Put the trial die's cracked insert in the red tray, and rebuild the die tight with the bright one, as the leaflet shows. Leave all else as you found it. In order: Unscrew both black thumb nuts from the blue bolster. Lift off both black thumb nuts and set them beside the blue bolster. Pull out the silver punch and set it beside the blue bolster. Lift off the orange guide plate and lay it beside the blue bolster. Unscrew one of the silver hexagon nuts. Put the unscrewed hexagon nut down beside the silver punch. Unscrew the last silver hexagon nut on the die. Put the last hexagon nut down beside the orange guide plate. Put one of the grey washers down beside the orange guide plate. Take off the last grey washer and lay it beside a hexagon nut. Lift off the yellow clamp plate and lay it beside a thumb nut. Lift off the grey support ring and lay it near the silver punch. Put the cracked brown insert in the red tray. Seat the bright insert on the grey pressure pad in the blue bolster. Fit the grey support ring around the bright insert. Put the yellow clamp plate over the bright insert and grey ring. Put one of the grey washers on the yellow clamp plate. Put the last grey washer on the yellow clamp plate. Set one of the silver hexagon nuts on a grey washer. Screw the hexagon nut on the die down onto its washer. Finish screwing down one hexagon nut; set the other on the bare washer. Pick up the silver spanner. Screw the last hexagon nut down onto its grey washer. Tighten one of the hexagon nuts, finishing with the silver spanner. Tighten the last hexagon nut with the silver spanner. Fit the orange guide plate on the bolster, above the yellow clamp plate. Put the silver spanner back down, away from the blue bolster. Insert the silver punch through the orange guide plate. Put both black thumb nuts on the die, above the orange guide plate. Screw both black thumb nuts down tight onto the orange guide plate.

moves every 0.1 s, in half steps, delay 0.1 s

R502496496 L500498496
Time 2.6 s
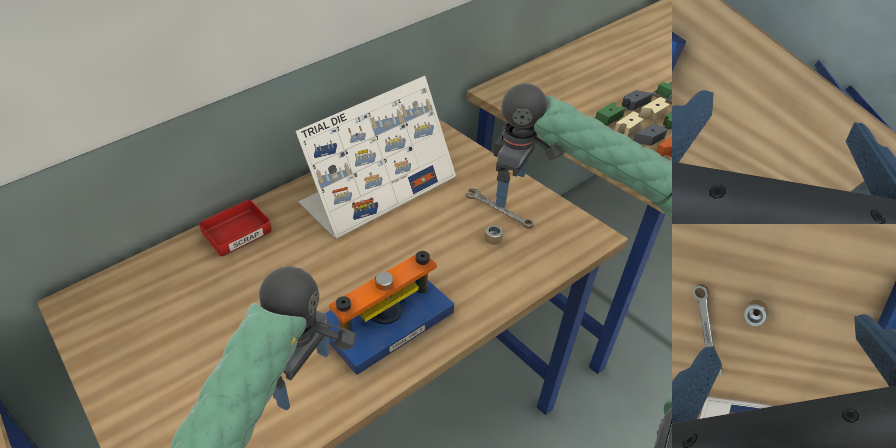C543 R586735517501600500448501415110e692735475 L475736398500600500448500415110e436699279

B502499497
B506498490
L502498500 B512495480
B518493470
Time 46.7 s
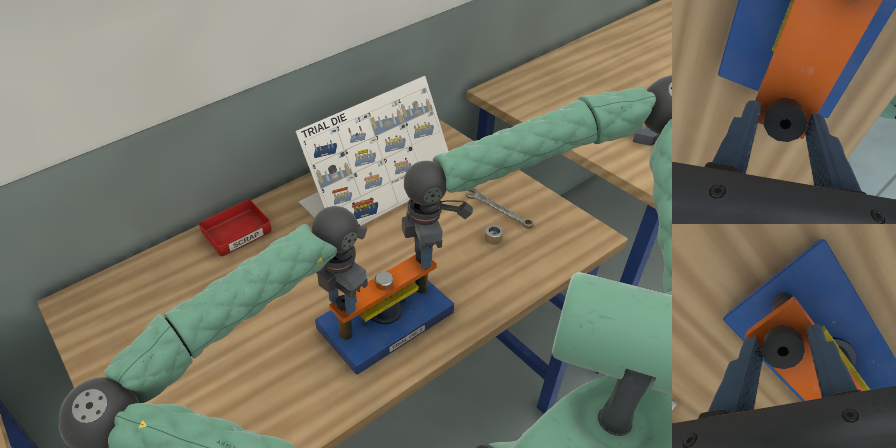C543 R534758488500600501509501400039e657678506 L490758457500600500564500423039e401714369

R502496498500608502500e494508504 L502498498500604500500
R502498498500610500500e494508506 L502498498500606500500
R504498500500610500500e494508506 L504496498500604500500
R504498500500608502500e494508504 L504498498500602502500
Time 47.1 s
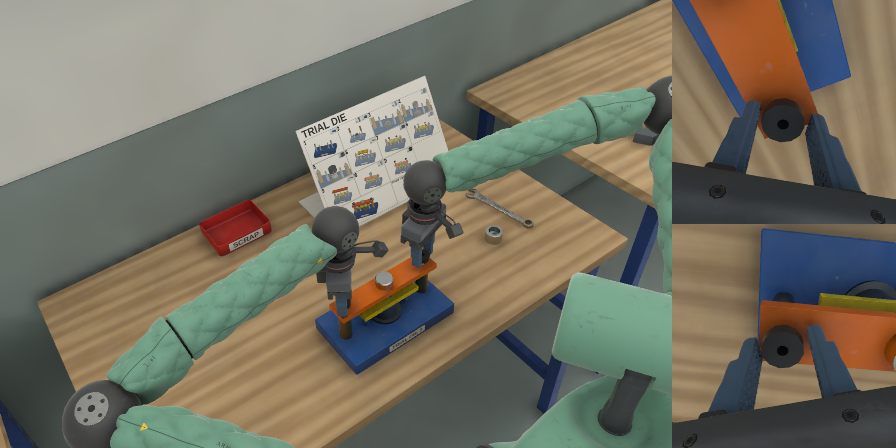C543 R534758488500600501433501426039e657678506 L490758457500600501490501401039e401717369

R502498498500610502500e496508504 L502498500500604502500
R502498498500610502500e494510506 L502496500500604500500
R502496498500590500500e494510506 L502496498500602500500
R502496498500548500500 L502498498500604502500
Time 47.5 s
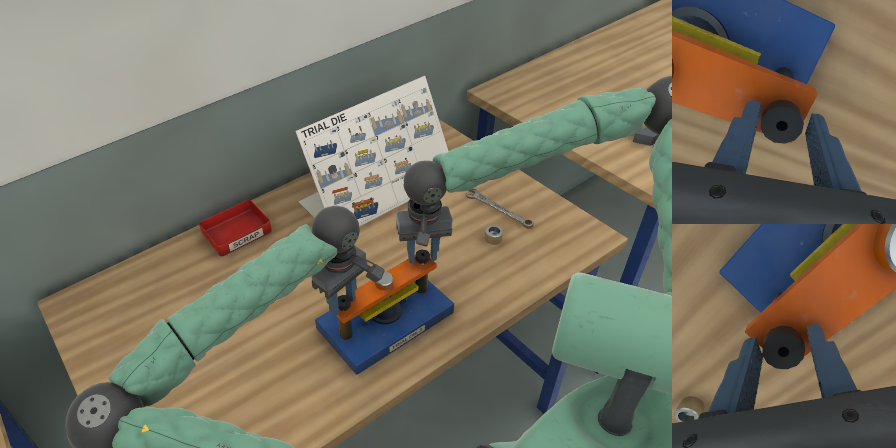C543 R534758488500600501400500500039e657678506 L490758457500600500422501437039e401720370

R502498498500512500461 L504498500500588502461e501516512
L504498500500550500500
L502496498
R502498500
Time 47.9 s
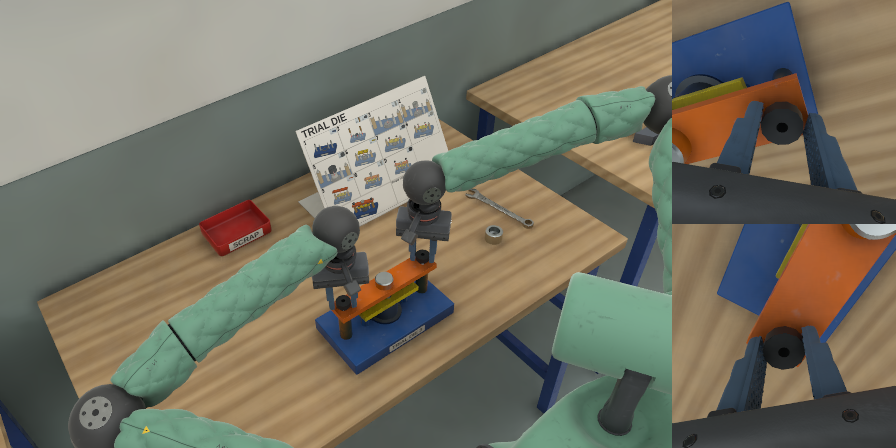C543 R534758487501600500402501521029e657678506 L491758457500600501400500493030e401723371

L500496498500482502500
L500496498500440500500e502492502
L500496498500406500500
L500496498500392500500
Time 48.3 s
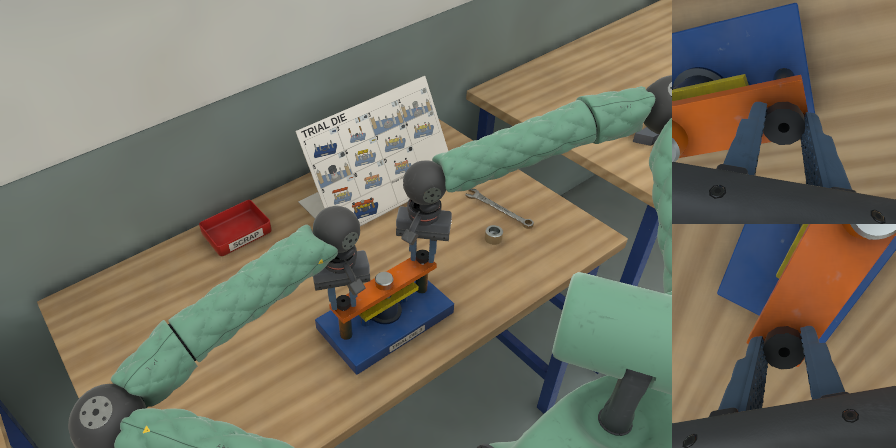C543 R534758487501600500402501521029e657678506 L491758457500600501403501474030e401722371

R502498500500482500500 L498496498500392500500e502488500
R502498500500440500500e499530514 L500496498498396500500
R502498500500406500500e499542518 L498496498500394500500
R502498500500392500500 L500496498500394500500
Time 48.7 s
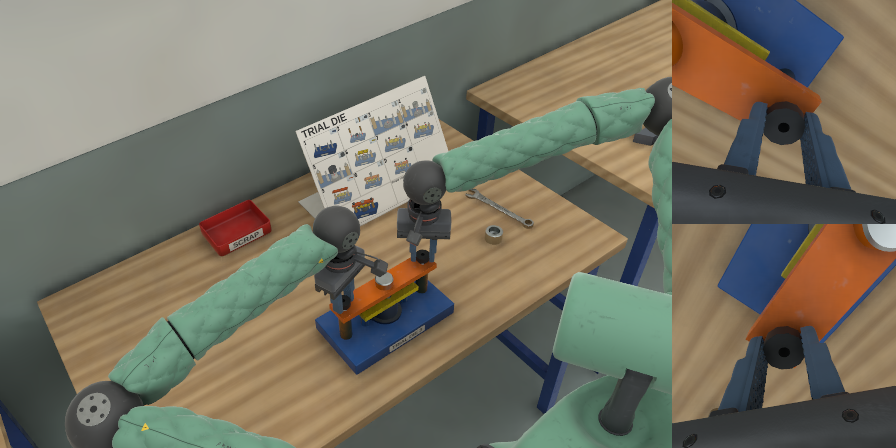C543 R534758487501600500400501501029e657680507 L491758457500600501450501413029e401719370

R502498500500392500500e497542518 L498496498498396500500e502490502
R502498500500390500500e497544518 L498496496500394500500
R502498500500390500500 L498496496500394500500
R500498500500390498500 L498496496498394500500e502490502
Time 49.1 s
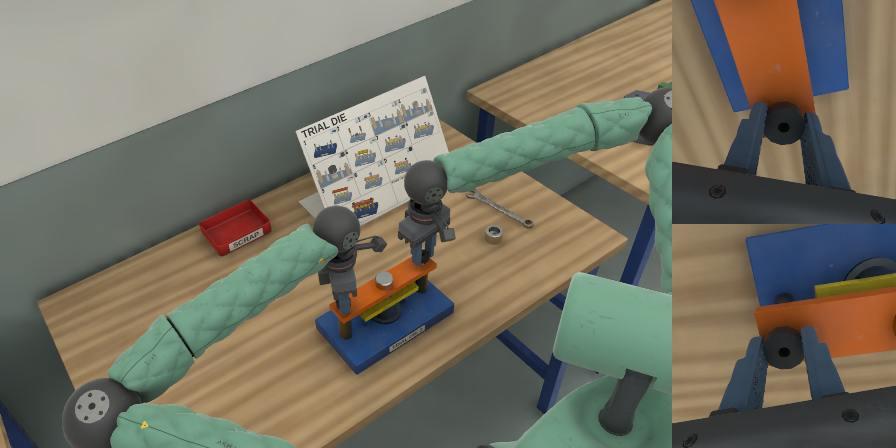C543 R535758488500600500430500428029e658687510 L491758457500600501526501403029e401716369

R500498500500390498500e490512506 L498496496500394500500
R500498498500392500500 L498496496500396500500
R500498498500394500500e494506504 L500496496500398498500e504488500
R500498498500390498500 L500496496500396498500
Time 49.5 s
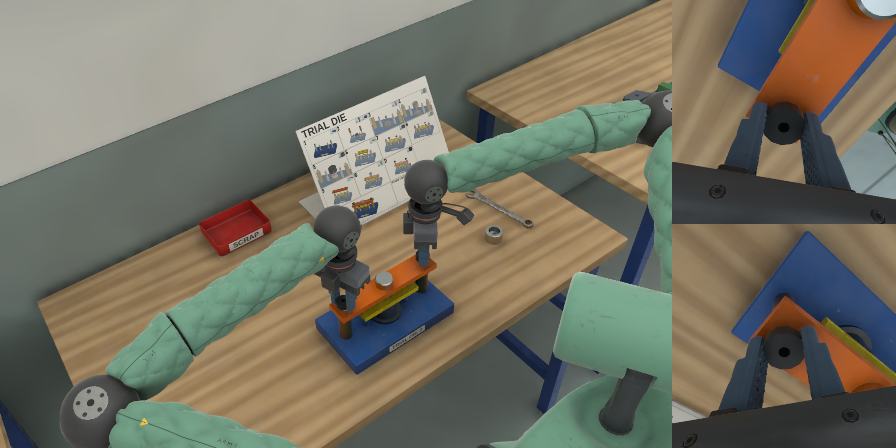C543 R535758488500600500505500400029e658689511 L491758457500600501587501450029e401713369

R500498498500392500500e494508504 L500496496500396498500
R500498498500392500500 L500496496500394498500
R500498496502392500500e492504502 L500496496500396498500e504486500
R500498496500392500500 L500496496500396498500
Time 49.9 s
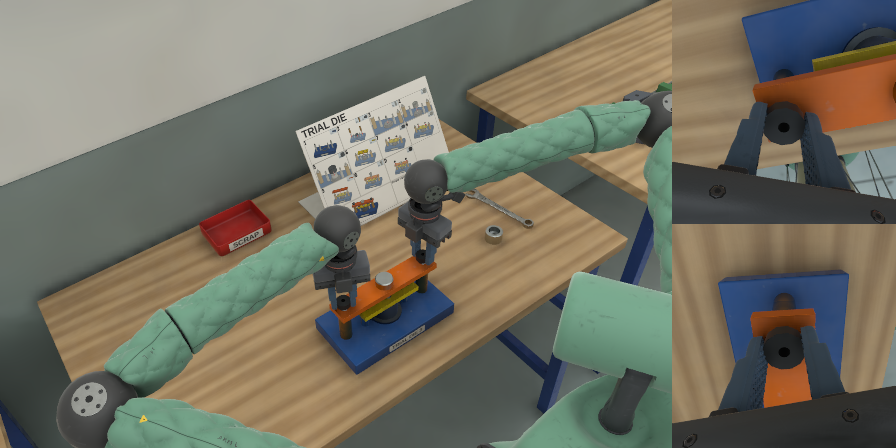C543 R535758488500600500577500437029e658690511 L491758457500600501597500526029e402709368

R500498496500390500500e492502502 L500496496500394498500
R502498496500392500500 L500496496500396498500
R502498496500394500500e492508504 L500496496500398498500e504486500
R502498496500392498500 L500496496500396500500
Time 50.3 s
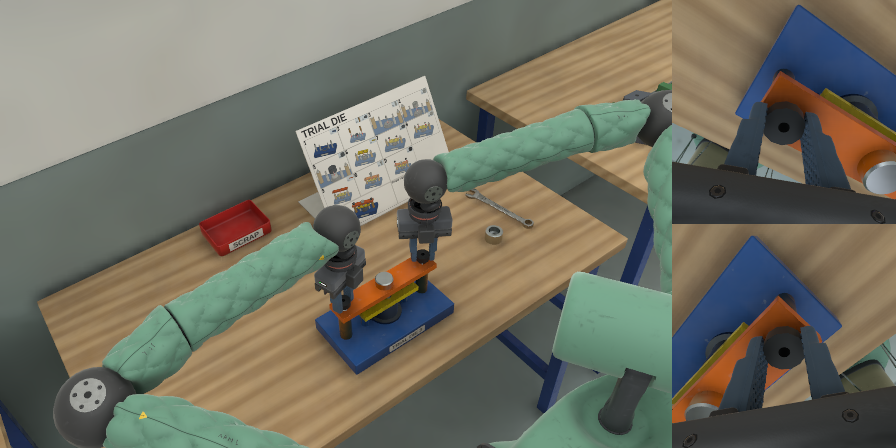C543 R534758488500600500599500514029e658689511 L491758457500600500550500586029e402706367

R502498496502392500500e492506504 L500492498500396500500
R502496496502394500500 L500492498500414500500
R504494496500392498500e494502502 L500494496500452500500
R504492496500408498500 L502496498
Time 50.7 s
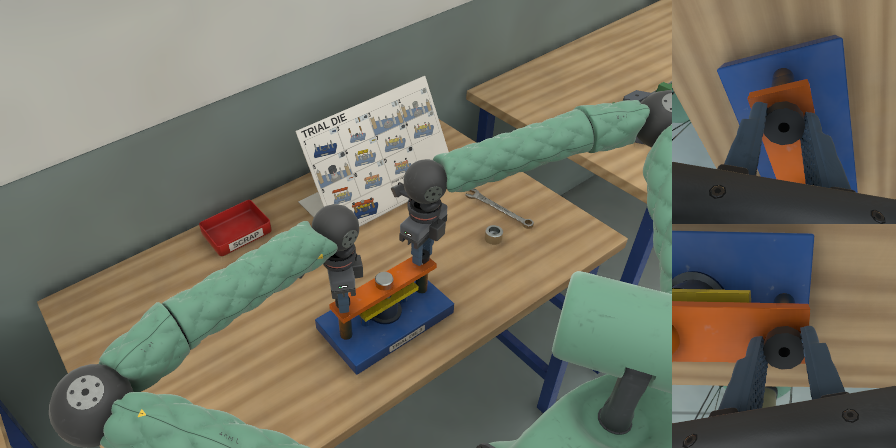C543 R534758488500600500557500582029e658690511 L490757457500600501479499598029e403702366

R502492498500446500500
hold
R504498500
hold
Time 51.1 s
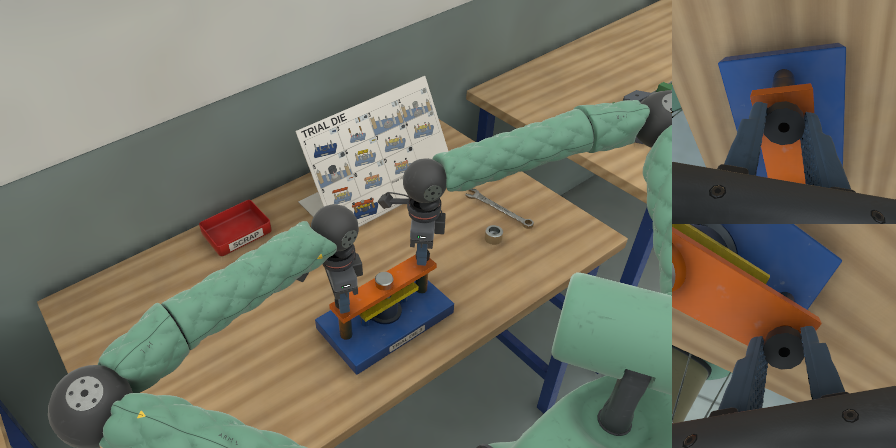C543 R534757488500600500516500599029e658689511 L490757457500600500474500597029e403702366

R502498498
hold
L504496498
R500496496
hold
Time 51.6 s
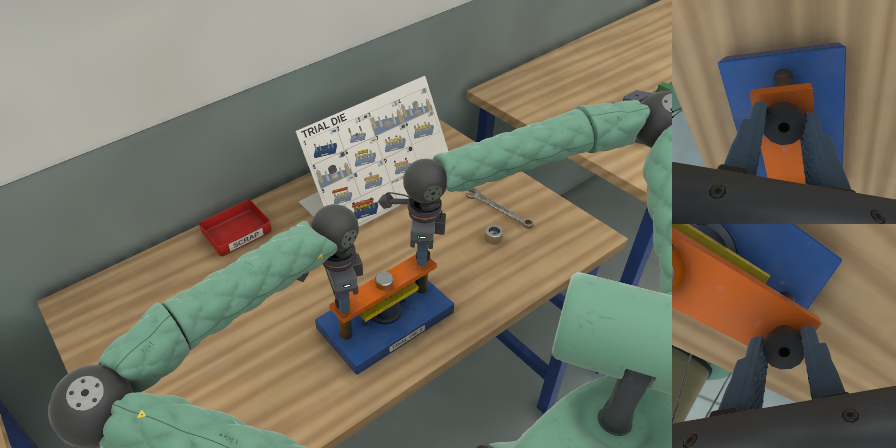C543 R534757488500600500517500599029e658689511 L490757457500600500474500597029e403702366

hold
R504498500
hold
R510484500500512500500e500474490 L496484498500516502500
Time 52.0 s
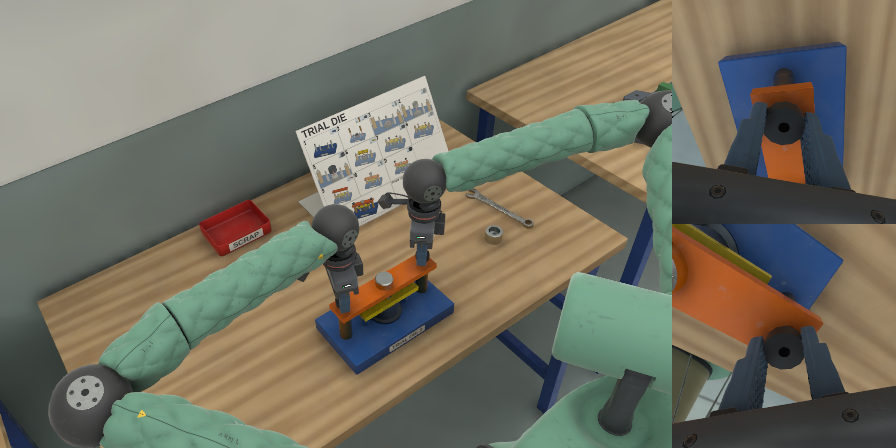C543 R534757487500600500517500599029e658689511 L490757457500600500474500597029e403702366

R518464503500530500500e509430470 L486464493500538502500
R536460508502546502500e528416457 L469462487500556500500
R553476514502558500500e547450468 L449476482500568500500
R565486521500564500500 L437486481500574500500
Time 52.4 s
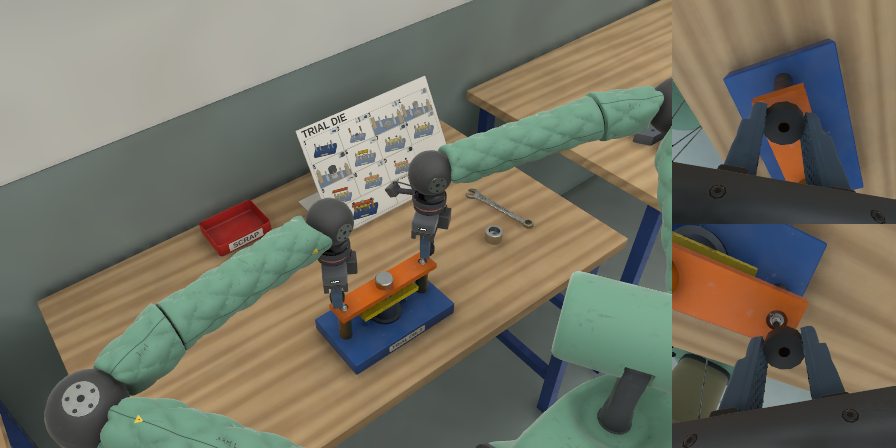C543 R538752489500600500537500593029e662676504 L486752455500600500500500600029e402702362

R573492525498568500500 L433494481500580502500e484530449
R579496525500574500500 L429498479500588502500e486530447
R581498524500576500500 L427498477500588502500e486532445
R579500523500576500500 L425502477500588502500e488532447
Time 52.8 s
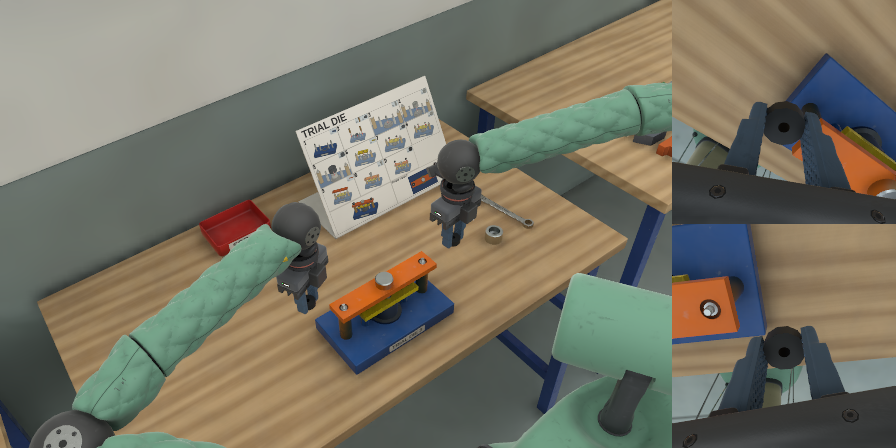C543 R554751494500600500579500561029e679673498 L471750451500600500558499581029e398708349

R579508523500576500500 L425506477500590500500e490534450
R571526523500578500500 L433524479500592500500e492536456
R561546519500578500500 L443544481500592502500e494538464
R549564516500580498500 L453562486500594502500e495538472
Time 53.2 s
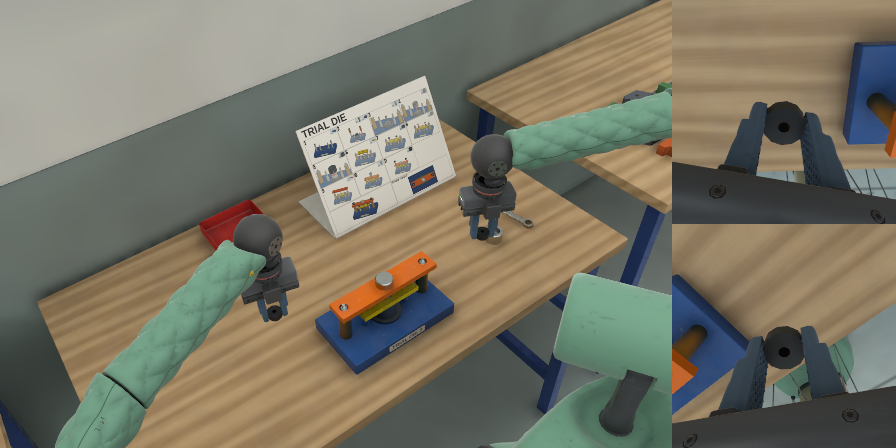C543 R570754499499600500600501507029e695674492 L455753446501600500596499526029e396715336

R532578511500586498500 L470576491500600502500e497536484
R516586503500586500500 L486584495500602500500e496530492
R508592500500588500500 L494590498500604500500
R504586500500578500500e467514525 L500586498502594500500
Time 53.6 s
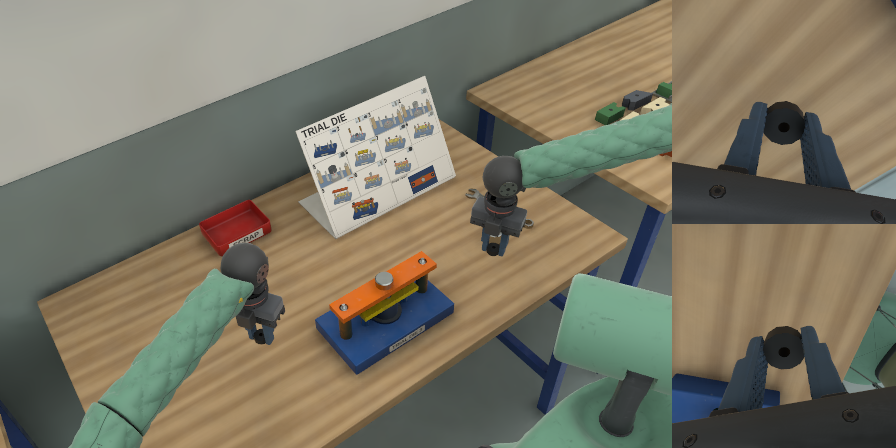C543 R577771502500600500584500445029e698678492 L447770444500600500588500453029e395723330

R504574498502546500500e473522525 L504576498502558500500
R504558498 L504560498502522500500
R504540498500502502500 L504540498500506500500
R502524498 L504524500
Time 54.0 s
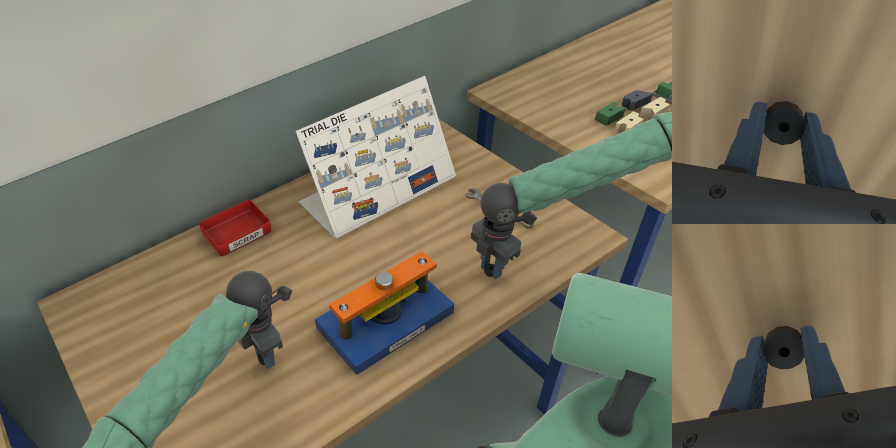C543 R578788502501600501558500419029e693681496 L447788444500600500558500419029e395729329

R502510498 L502510500
R502500500500500500519 L502500498500500502519
hold
hold
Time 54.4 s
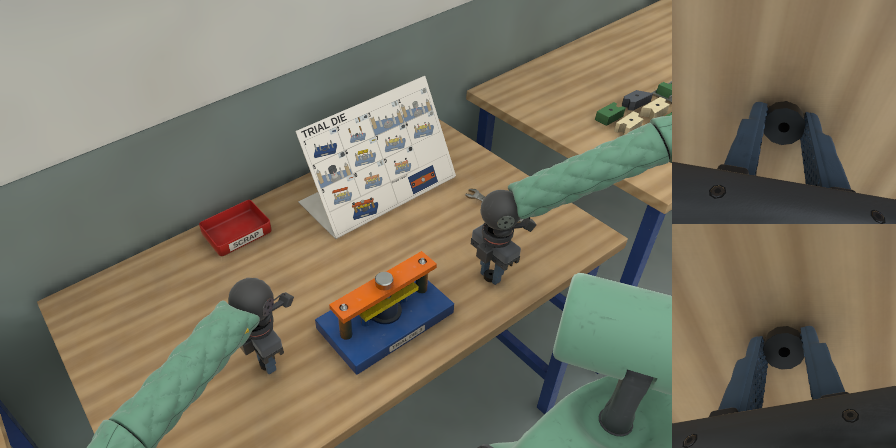C543 R578791502500600500558500419029e693682497 L447791444500600500558500418029e395730329

R502498498
hold
L502496500
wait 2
R502494500 L502494498
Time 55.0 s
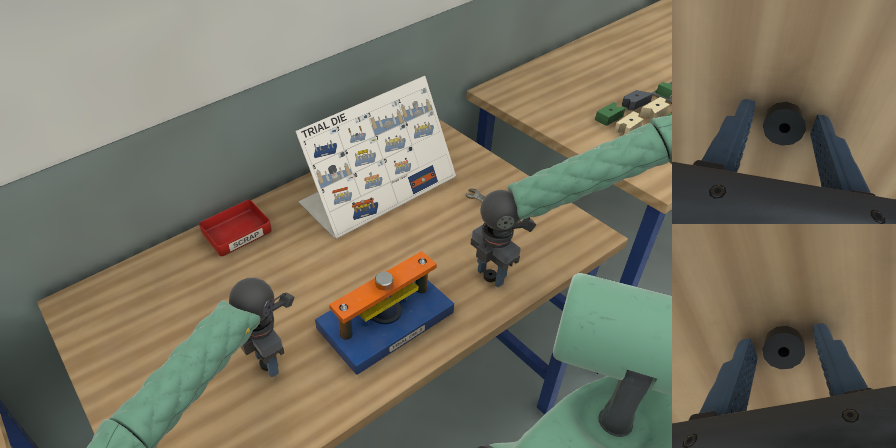C543 R578791502500600500558500419048e693682497 L447791444500600500558500418048e395730329

R502474500 L502484498
R502450498 L502468498
R502422498 L502450498
R504402498e517474479 L502436500
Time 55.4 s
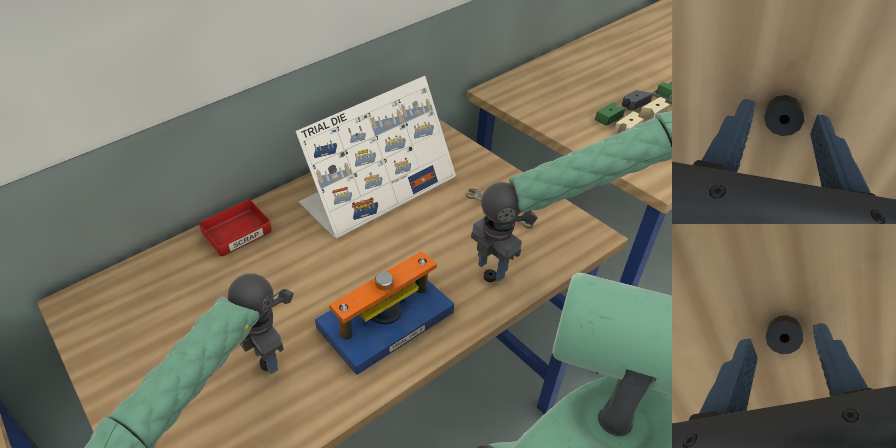C543 R578784502500600500558500419048e694680496 L447787444500600500558500418048e395729329

R516394497e529478473 L502432500
R532402495e539484468 L504438500
R558422495e564500461 L504452500500500500500
R580446492e580522457 L502468498
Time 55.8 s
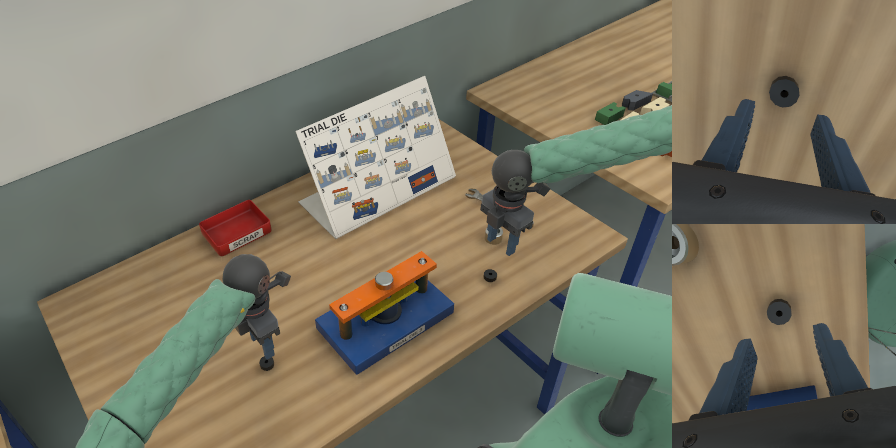C543 R582762501500600500558500419048e703674488 L447774444500600500558500418048e395726329

R597470490e590542458 L502480498
R597490490e586552460
R576500493e565546469
R552500496e539532480
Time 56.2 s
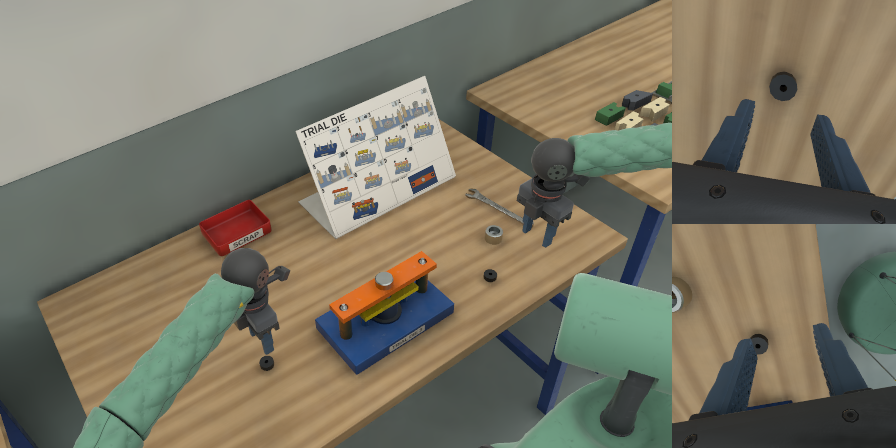C543 R602757499499600500558501418048e723682477 L447770444500600500558500418048e395724329

R524498497e514514495
hold
hold
R502498498
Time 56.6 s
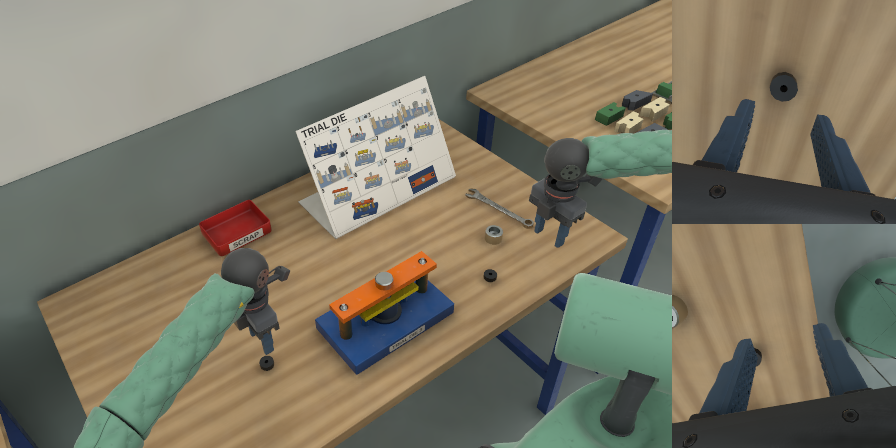C543 R606757499500600500558500419048e730687474 L447771444500600500558500418048e395724329

hold
hold
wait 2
R502498500
R504496500
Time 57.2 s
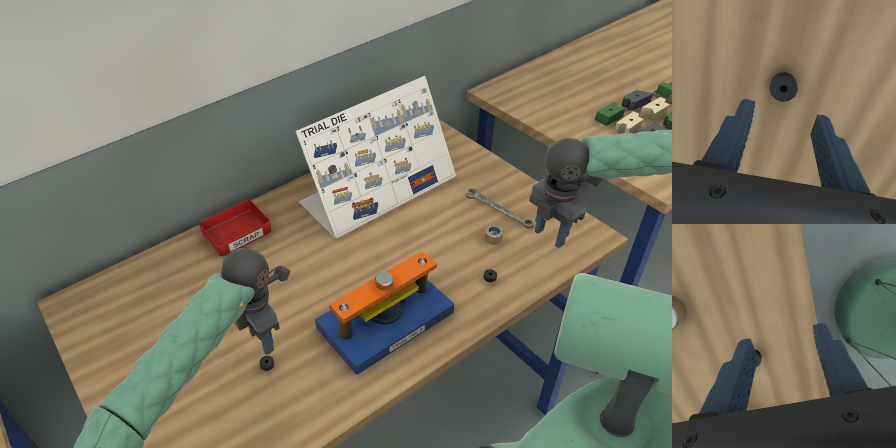C543 R607757499500600500558500418048e730687474 L447771444500600500558500418048e395725329

R506496500
R508496500502502502500
R508494502502504502500
R508494504500504502500e498494498
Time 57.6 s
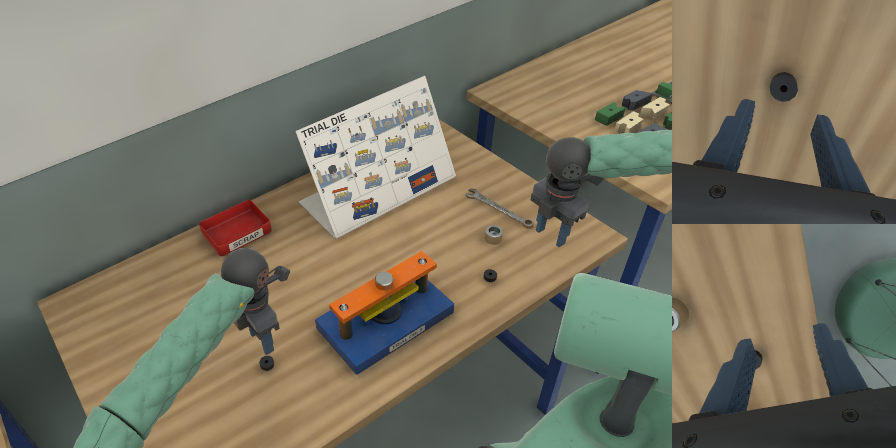C543 R607757500500600501557501418048e731688473 L447771444500600500558500418048e395725329

R510494504500504502500e500494496
R512492505502504502500e502496494
R512492505502504502500e504498494
R514492505500504502500e502500496
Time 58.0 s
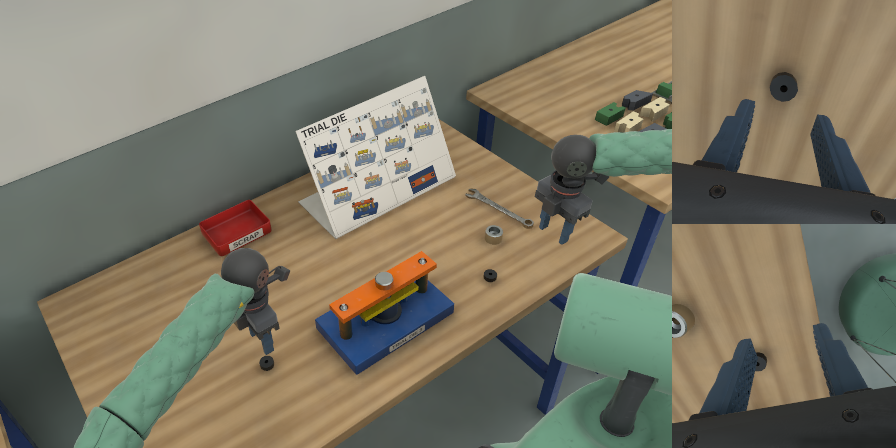C543 R609756501498600501555502416048e733688471 L447771444500600500558500418048e395725329

R516492507500506504500e504504494
R516492507502506504500e508500490
R516492507502506504500e508502490
R516490507502506504500e508504492
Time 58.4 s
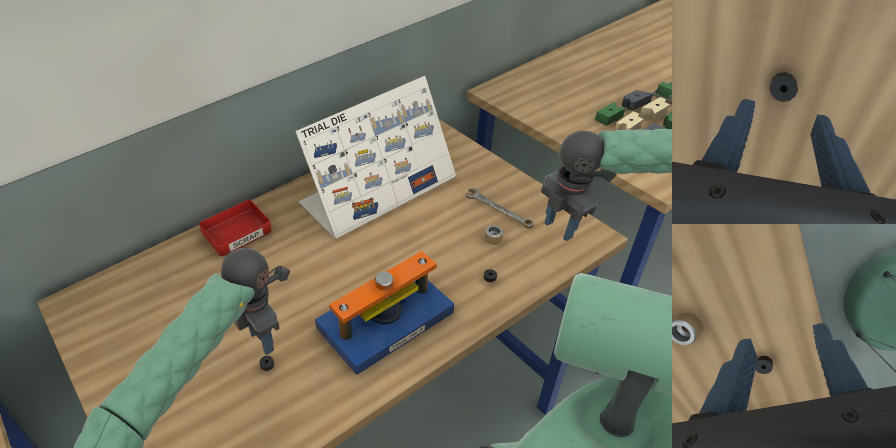C543 R612755503496600502551504414048e737690468 L447771444500600500558500418048e395725329

R518492507502506504500e510504490
R518492507500506504500e510504490
R520490509500508504500e511506488
R520490509502508506500e511506486
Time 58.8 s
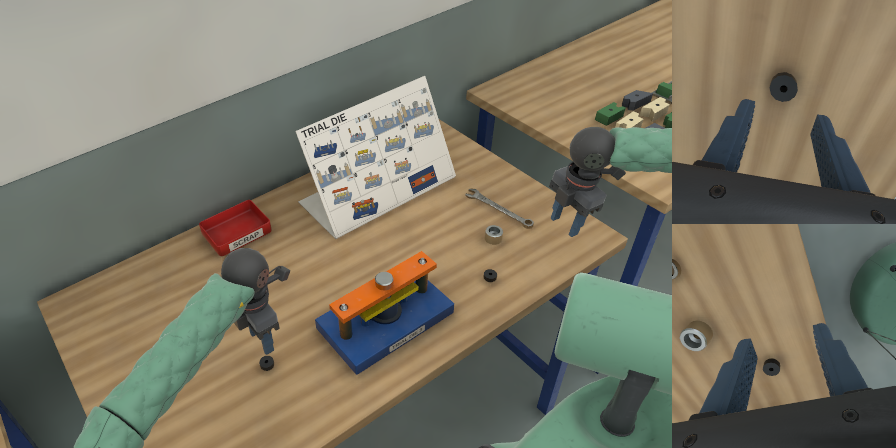C543 R616753505493600502547506412048e741692464 L447771444500600500558500418048e395724330

R520492509502508506500e515508487
R520490507502508506500e511508488
R520492507500508506500e513508487
R520492509500508506500e515512487
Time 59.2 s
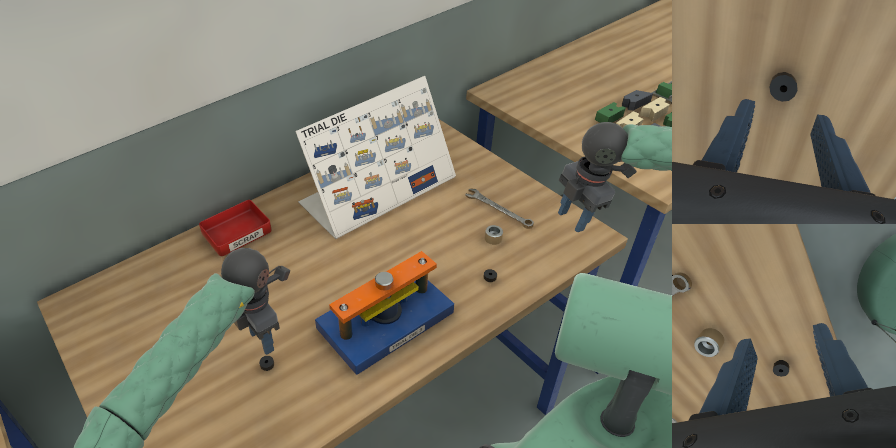C543 R620752507488599504541508409048e745696460 L447771444500600500558500418048e395724329

R520492509500508508500e515514487
R520494509500508508500e515516487
R520494509502508508500e515518487
R518494507502508508500e513520489
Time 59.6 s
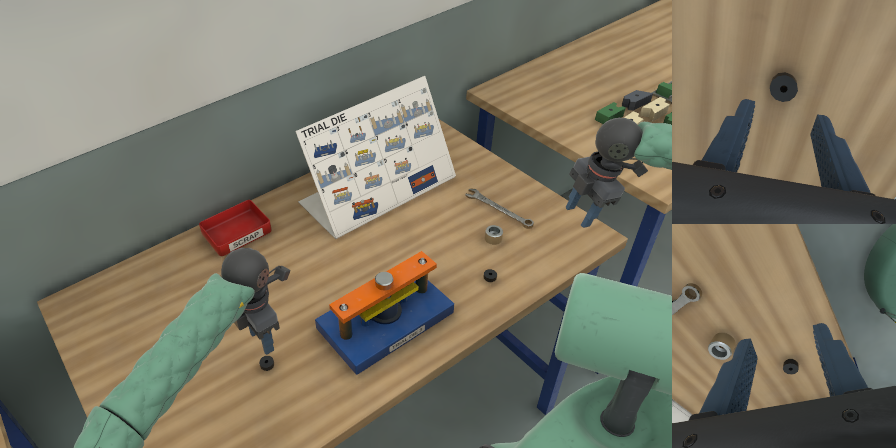C543 R624751509483598504535510407048e750701456 L447771444500600500558500418048e395725330

R516494507500508508500e513516489
R516496507500508510500e511518488
R514496509500508510500e513518489
R514496509500508510500e510520490
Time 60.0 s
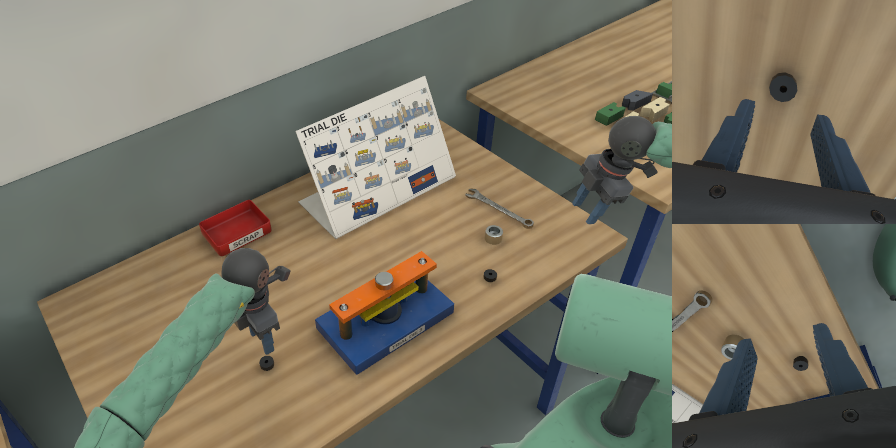C543 R628750511476597506528513405048e754708452 L447771444500600500558500418048e395725330

R512498507500506510500e508522492
R508498506500506510500e508524494
R506496506498506510500e506518496
R506498506497506512500e504522496
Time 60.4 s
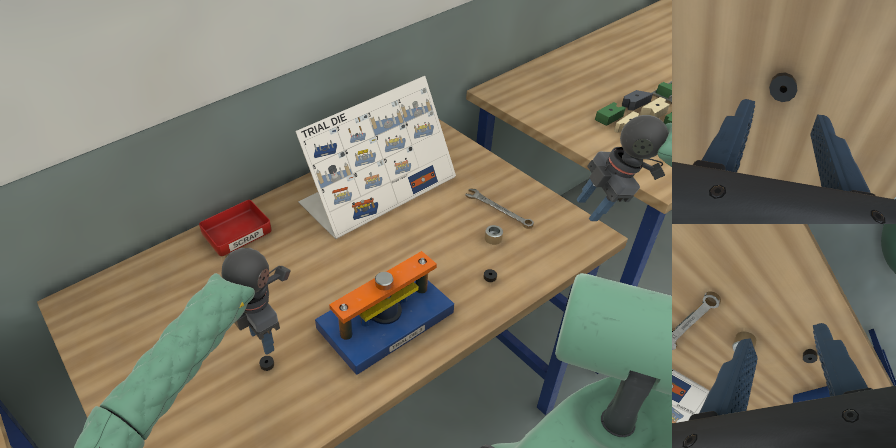C543 R630750514469595507522514403048e757717450 L447771444500600500558500418048e395725330

R504498506499506512500
R500500506499504512500e502526500
R498500506497504512500
R496498506497504512500
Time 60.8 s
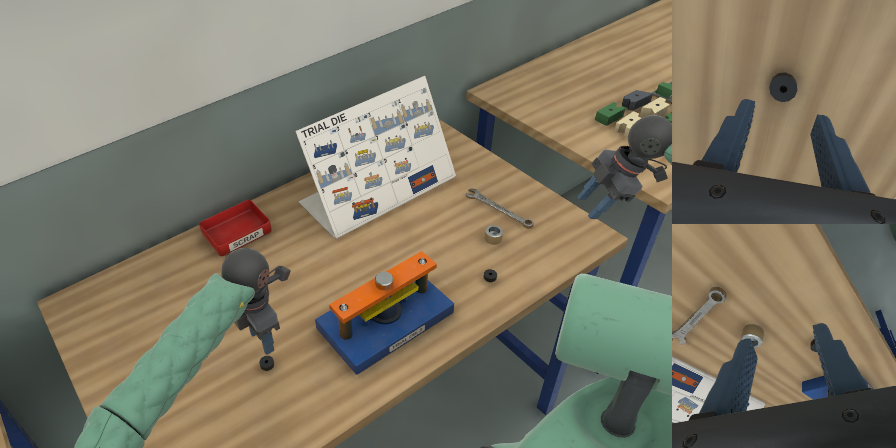C543 R631750516461592507517514402048e758728450 L447771444500600500558500418048e395725330

R492500506497502512500
R488500503499502512500e498520508
R486498503499502512500e493534512
R482498503497500514500e491528514
